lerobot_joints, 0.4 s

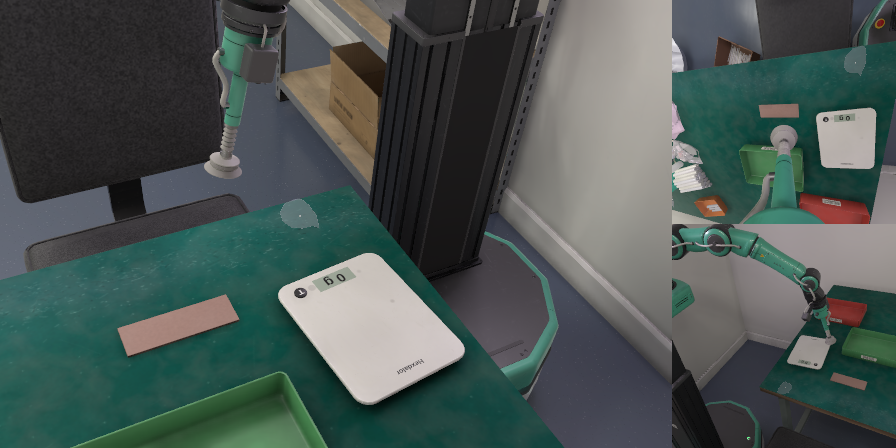R joints 73 64 12 49 1 41 -73, 257 -625 222, 9 -24 -97, 1 97 -24, 40. Torso joints 869. Camera 915 -857 753, -65 39 -66, 46 89 7
{"j1.pos": 72.7, "j2.pos": 63.9, "j3.pos": 11.7, "j4.pos": 48.7, "j5.pos": 0.9, "j6.pos": 40.7, "j7.pos": -73.2, "grip.pos": 100, "t1.pos": 869.0}

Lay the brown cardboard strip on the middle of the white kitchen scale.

{"j1.pos": 71.5, "j2.pos": 72.4, "j3.pos": 6.9, "j4.pos": 39.5, "j5.pos": 0.6, "j6.pos": 45.6, "j7.pos": -71.8, "grip.pos": 100, "t1.pos": 869.1}
